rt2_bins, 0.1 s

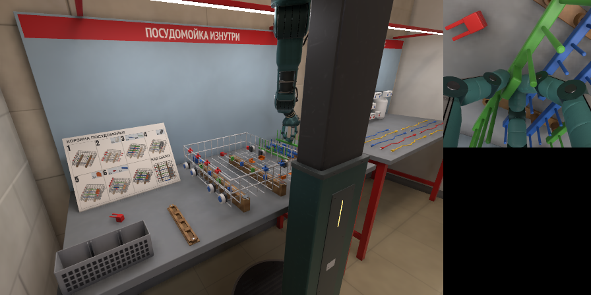R 405 -401 81, 0 0 -100, -1 100 0, 5, tips 0 -17 152, 7 4 149, -6 4 149. Base. Camera -478 595 505, 81 -47 -34, -51 -86 -4

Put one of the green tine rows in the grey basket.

0 128 128 128 128 128 128 254 128 128 128 128 128 128 128 127 128 128 128 128
